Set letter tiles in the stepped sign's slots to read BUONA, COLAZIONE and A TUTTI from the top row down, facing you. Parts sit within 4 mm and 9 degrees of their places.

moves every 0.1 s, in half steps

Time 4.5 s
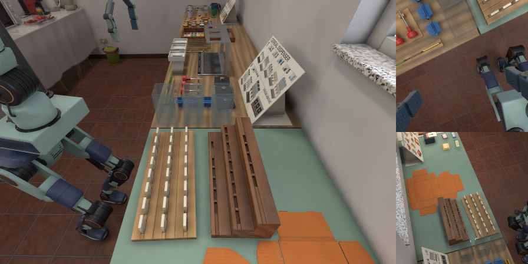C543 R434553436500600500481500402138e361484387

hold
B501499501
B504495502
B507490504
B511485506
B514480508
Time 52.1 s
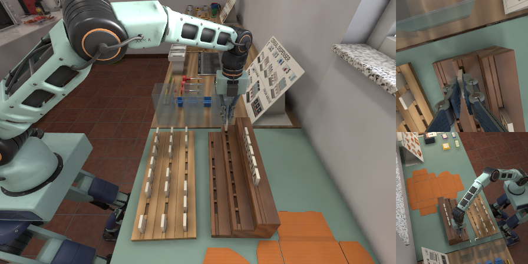C543 R528614385499600500600501500006e457523339

hold
hold
hold
hold
R500504500
R500508502
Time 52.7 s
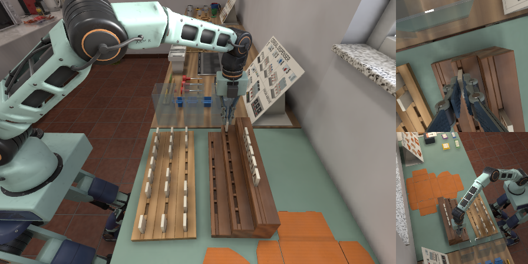C543 R528615385500600500600500500006e457523338

R500510502
R500510500
R500512500
R502512500
R500512500
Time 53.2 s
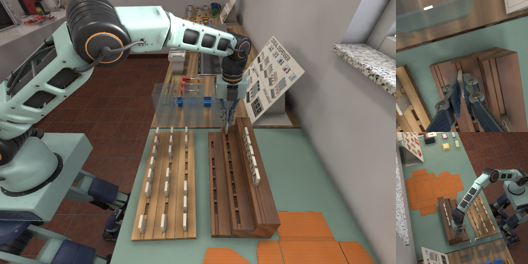C543 R529618385500600500600500500006e458524339

R500510500
R500510500
hold
hold
R500500500500500500515
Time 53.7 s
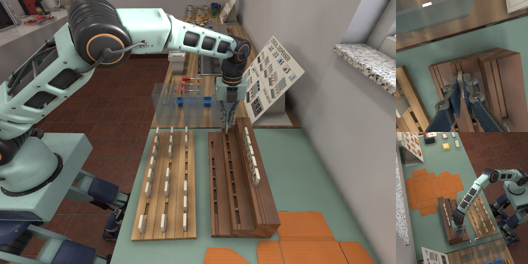C543 R528620385500600500600500500006e458525339

hold
hold
hold
hold
R500488500
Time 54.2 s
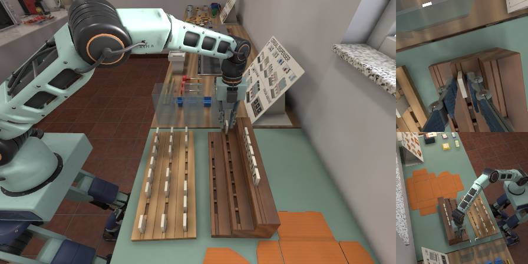C543 R528620385500600500600500500022e458525339

R500470498
R494446493
R484428483
R468430466
R451450443500498500500
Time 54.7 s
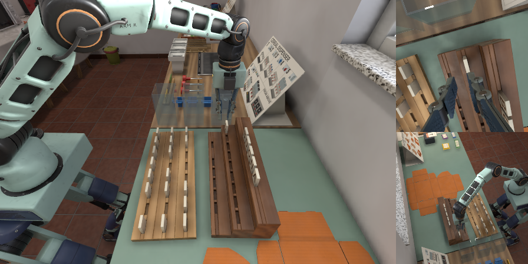C543 R524604380501600500600499500022e452516335

R440476429
R435496422
R433512422500498502500
R435520422
R435524426498498502500
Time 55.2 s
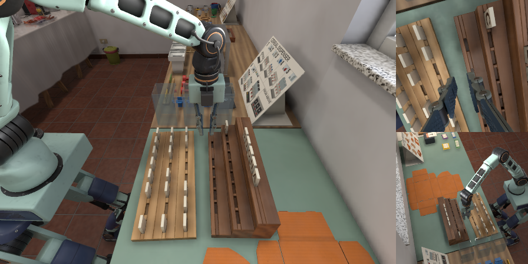C543 R506606359501600501600499502022e436500322

R435528426498498502500
R435530424
R437530423
R437530425498498502500
R435532426
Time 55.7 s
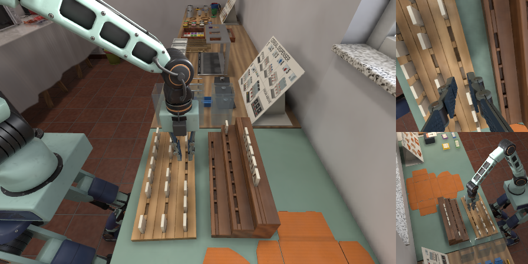C543 R489614339500600500600500503022e422492315

R438532427498498500500
R443530432500498500500
R454528446
R468524462
R483516479
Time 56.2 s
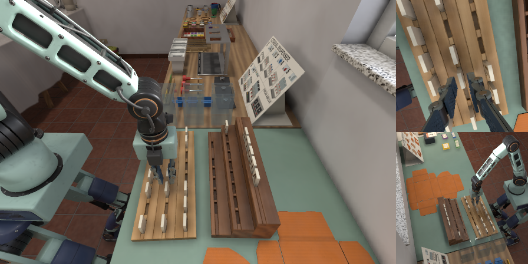C543 R477621325500600501600500504022e415489312

R494506491498498500500
hold
hold
R500504500
R500522500
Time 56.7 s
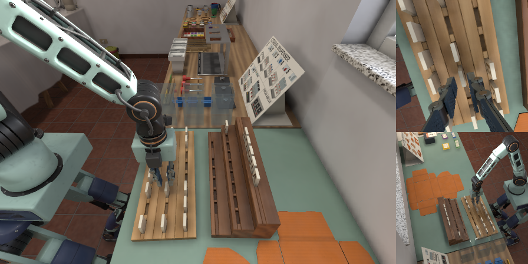C543 R476622323500600500600500505022e415489312

R500540502
R500542502
R500534500
R498518500
R500506500
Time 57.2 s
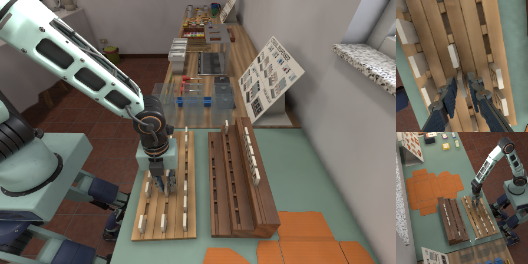C543 R476631324500600500600500505022e422493310

hold
R500500500
R500500500500500500478
hold
hold
hold
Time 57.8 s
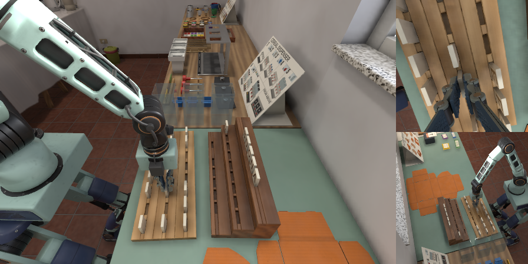C543 R476631324500600500600500505009e422493310

hold
hold
R500496500
R500480500
R500460500
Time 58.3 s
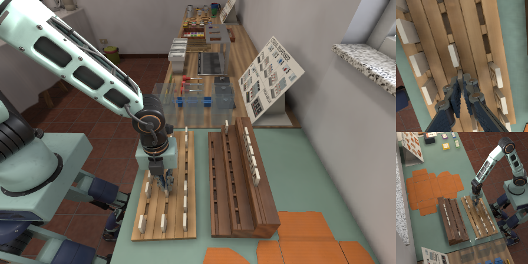C543 R476630324500600500600500505007e420492311

R503434505
R511416512
R524412526500502502500
R537418541
R551434557
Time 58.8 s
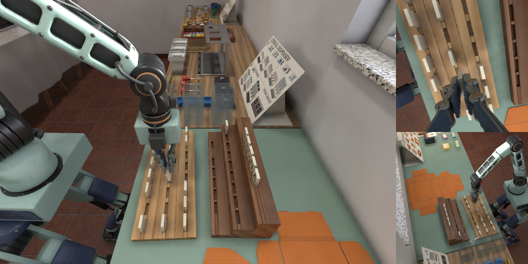C543 R481609329500600500600500504007e410488315

R561446569500502500500
R566466572
R573478575e569528500
R573490577502502500500
R573500577
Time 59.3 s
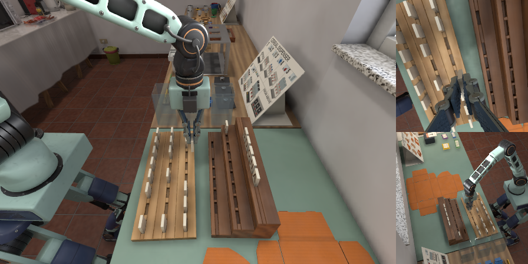C543 R497599346499600500600501503007e425494316

R573508577502502498500
R574514572500502498500
R574522570500502498500
R574532568502502498500
R569542557502502498500
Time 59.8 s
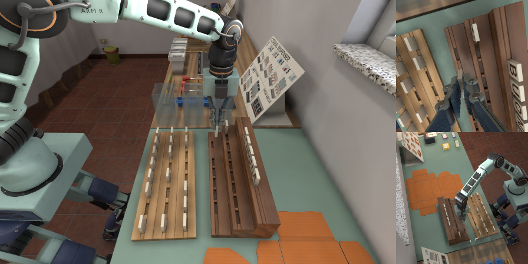C543 R517603366499600499600501501007e447509326

R560548545502502498500
R540548526
R525540511
R513522501
hold
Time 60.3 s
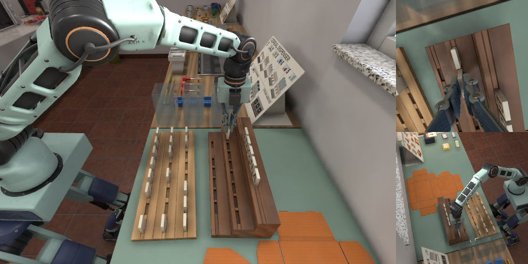C543 R529615375499600500600501500007e456520331

hold
hold
hold
R498504502
R498508502
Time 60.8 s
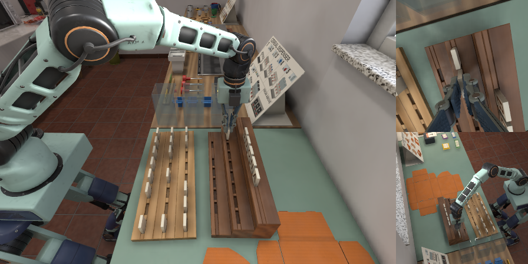C543 R528615375500600500600500500007e456520331

R500510502
R500510500
R500512500
R500512500
R500512500
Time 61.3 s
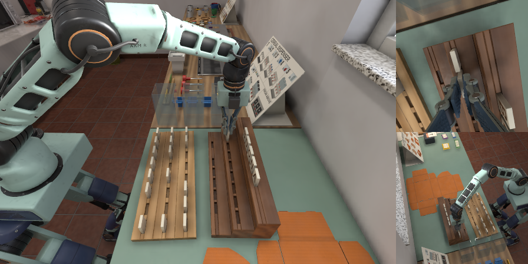C543 R528618375500600500600500500007e457521332

R500512500
R500508500
hold
hold
R500500500500500500515
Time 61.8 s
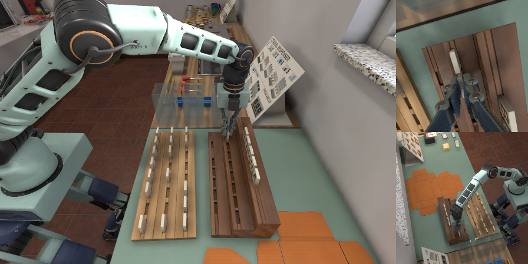C543 R528620375500600500600500500007e457522332

hold
hold
hold
R500496498
R500478498
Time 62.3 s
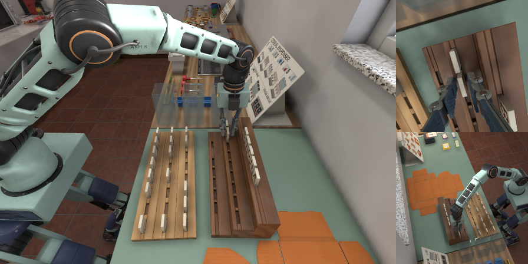C543 R528619375500600500600500500022e457522332

R496456501
R488434502
R472426502
R443442500500498500500
R416470501
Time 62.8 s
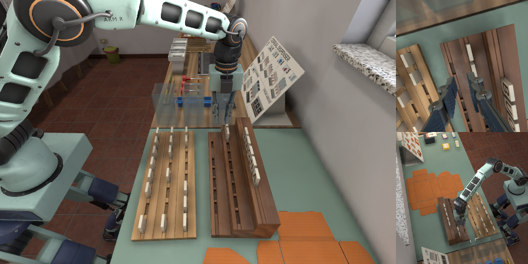C543 R519603375500600500600500501022e449512330

R406500501500498500500
R402522502
R404534502498498502500
R406540501498496502500
R407544503
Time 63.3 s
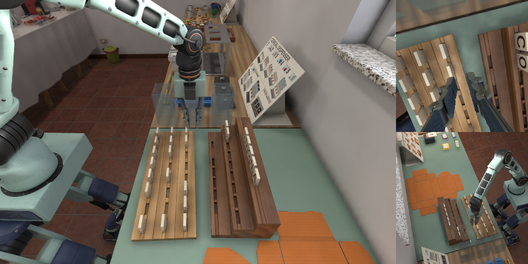C543 R493611375501600500600499503022e434499327

R411542502500498502500
R415542501500498502500
R427536501
R447532501500498502500
R467524501
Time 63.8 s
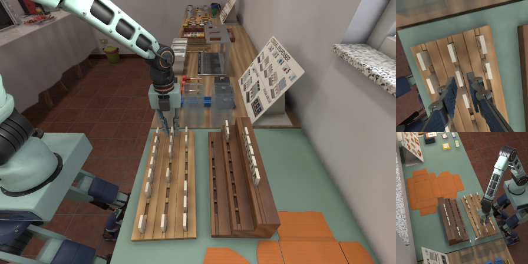C543 R474621376500600500600500505022e426494328

R486512501
hold
hold
hold
R502522500
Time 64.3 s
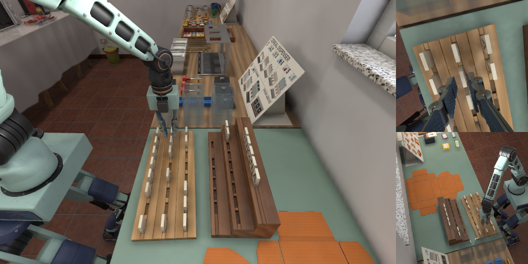C543 R473622376500600500600500505022e426494329

R504542499
R502546500
R502534500
R500518498500500498500
R500506500
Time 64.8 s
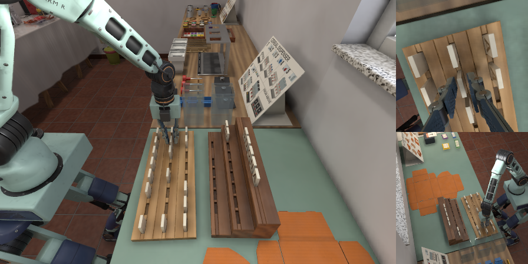C543 R474631375500600500600500505022e432498330

hold
hold
R500500500500500500478
hold
hold
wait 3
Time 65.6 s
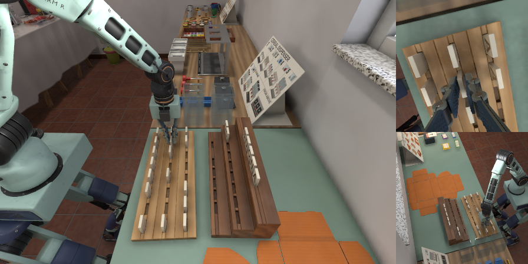C543 R474631376500600500600500505008e432498331

hold
hold
hold
hold
R500496500
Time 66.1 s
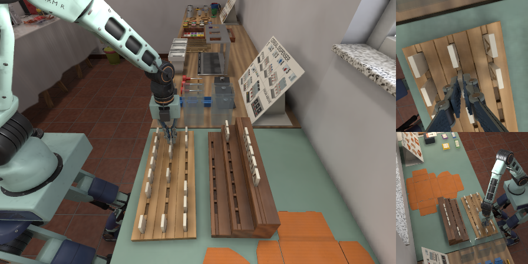C543 R473631376500600500600500505007e432498331

R500482500
R504464499
R517446494
R534436489
R556440484500502502500
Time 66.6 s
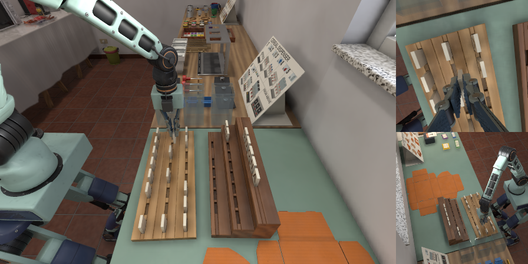C543 R479618374500600500600500505007e427494328

R576448480
R585460478500502500500e533518483
R589466477e539524484
R593474477500502498500
R595482476500504500500
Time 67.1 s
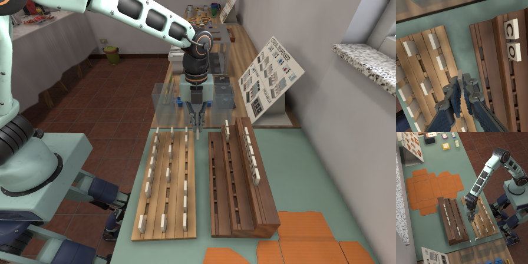C543 R503608368500600500600500503007e435500324

R596492480
R596500482500502498500
R587516486
R575528488500502498500
R552534495500502498500
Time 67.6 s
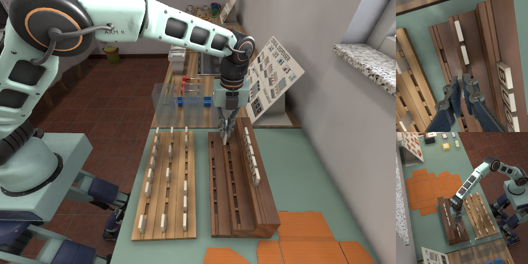C543 R524611364499600500600501501007e451514324

R531530500
R513516501
R504504499
hold
R500500500
hold
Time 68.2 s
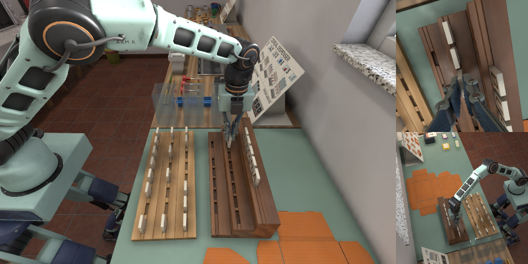C543 R529615364500600500600500500007e454517325

R498504502
R498508502
R498510500
R500512500
R500512500
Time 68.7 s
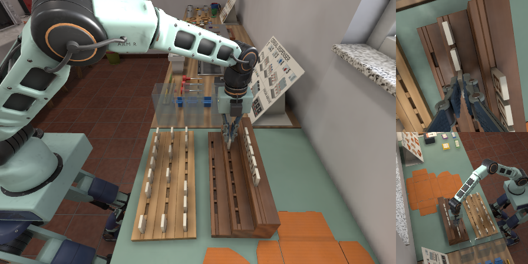C543 R528617364500600500600500500007e455518325

R500512500
R500510500
R500510500
R500510500
hold
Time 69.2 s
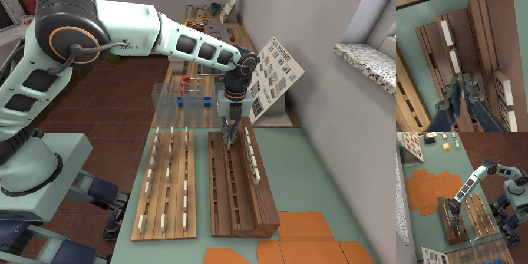C543 R528620364500600500600500500007e455519326

hold
R500502500500500500515
hold
hold
hold
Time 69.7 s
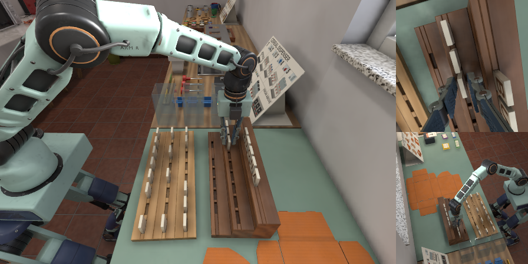C543 R528620364500600500600500500022e455519326

R500496500
R500482500
R498462500
R488440509
R473426518
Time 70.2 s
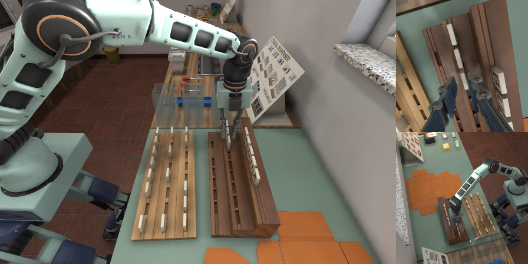C543 R527610365500600500600500500022e453516326

R448444533500498500500
R424474546
R415504554500498500500
R413522555500496500500
R417536552
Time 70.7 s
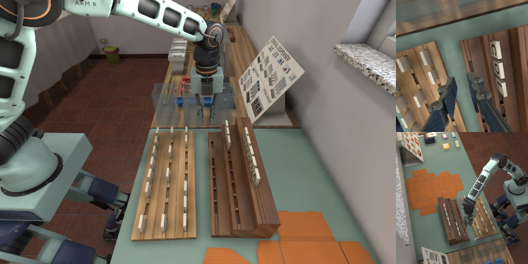C543 R506608378501600500600499503022e441504329

R419542552500496502500
R426544548
R431548543500498502500
R451544529
R473536516
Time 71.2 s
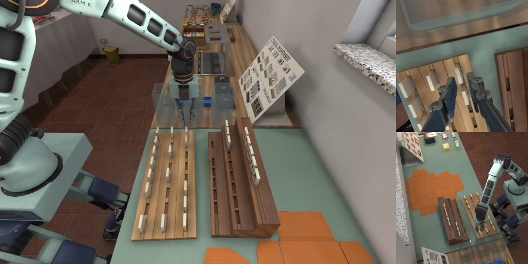C543 R489619388500600500600500504022e438502334

R488522509
R496508503
hold
hold
R500522500500498500500
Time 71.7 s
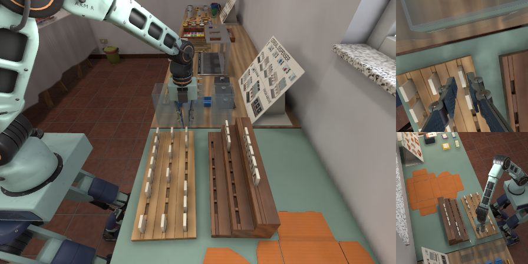C543 R488622389500600500600500504022e438503335

R500542500
R500544500
R500534500
R500518498
hold
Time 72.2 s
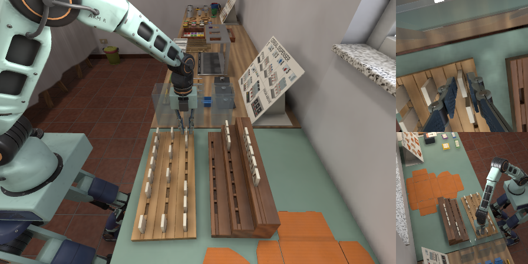C543 R488631389500600500600500505022e442506337

R500500500
hold
R500500500500500500478
hold
hold
hold
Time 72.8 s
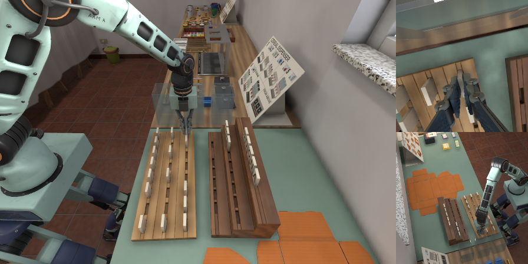C543 R488631389500600500600500505007e442506337

hold
hold
R500496500
R500480500
R500456500
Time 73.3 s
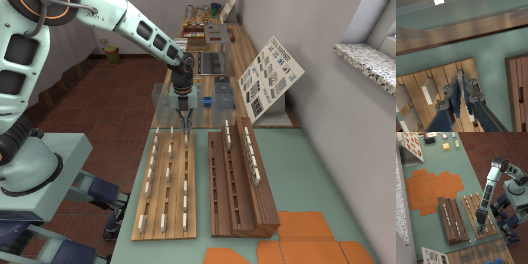C543 R488629389500600500600500505007e441506337

R505430495
R511412485
R522412469
R537420451498502502500
R552438436498504502500
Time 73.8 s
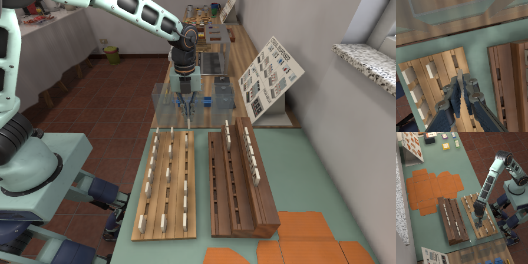C543 R493608383500600500600500504007e434499330

R564458425
R569482420500502500500
R574498421500502500500e531520465
R578512424500504498500
R580524432
